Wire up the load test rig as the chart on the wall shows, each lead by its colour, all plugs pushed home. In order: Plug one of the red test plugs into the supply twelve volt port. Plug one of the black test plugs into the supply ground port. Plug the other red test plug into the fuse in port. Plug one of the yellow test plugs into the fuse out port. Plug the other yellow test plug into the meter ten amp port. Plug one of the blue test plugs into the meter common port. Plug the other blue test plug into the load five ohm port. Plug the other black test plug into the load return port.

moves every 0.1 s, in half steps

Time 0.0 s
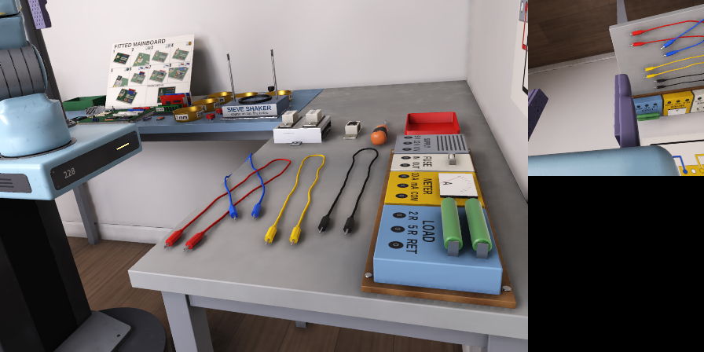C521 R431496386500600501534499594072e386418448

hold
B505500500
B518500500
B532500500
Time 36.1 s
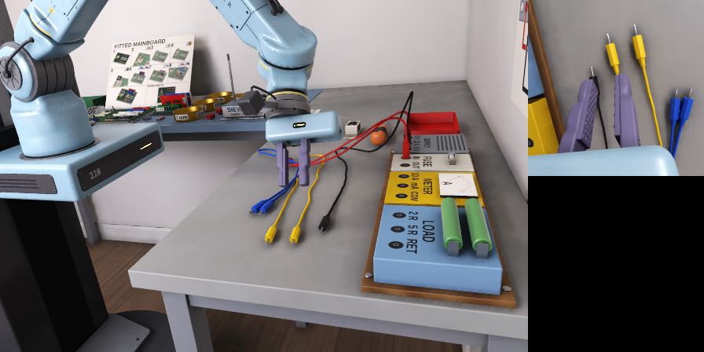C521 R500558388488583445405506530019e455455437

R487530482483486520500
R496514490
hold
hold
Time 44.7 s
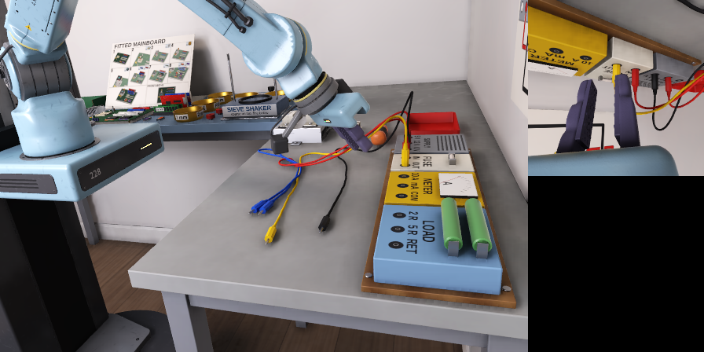C521 R530553411554584508462516591019e439459411

R462502481477482525500
R462502481476482524500
R463502483477482522500
R462504481477482525500
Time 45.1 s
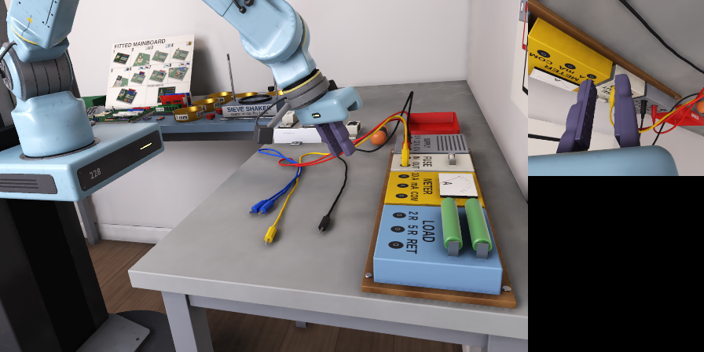C521 R522554407538592499446523581019e440455416

R462504481477482525500
R462502481479482524500
R462502481479482524500
R463504483476482524500
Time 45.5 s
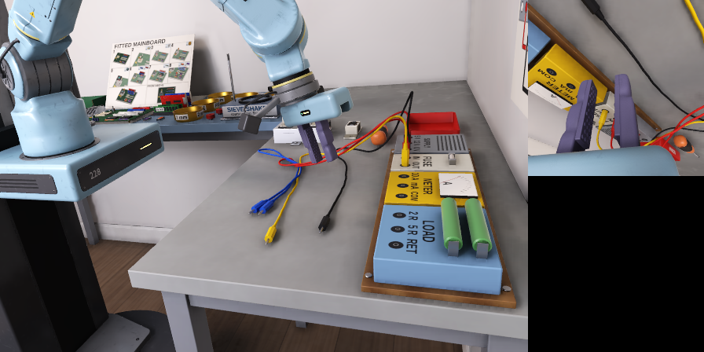C521 R513554402521597487431524569019e442451422

R465504481476482524500
R463504480479484524500
R462506478479484524500e513496521
R462506481476482524500e514496523
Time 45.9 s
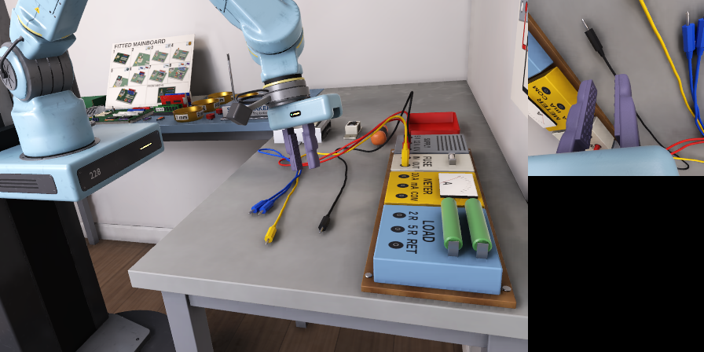C521 R505555398507596473419521555019e445450428

R463504480476482524500e517496528
R463504480479482524500e518498533
R463506480479482524500e520502531
R463506480477482525500
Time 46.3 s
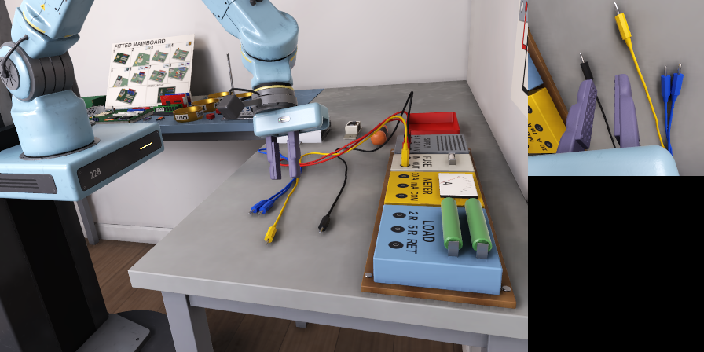C521 R497556394495590457409514540019e449449434

R463506480476482524500
R469514480477482522500
R476528479477482522500
R486530483483488520500
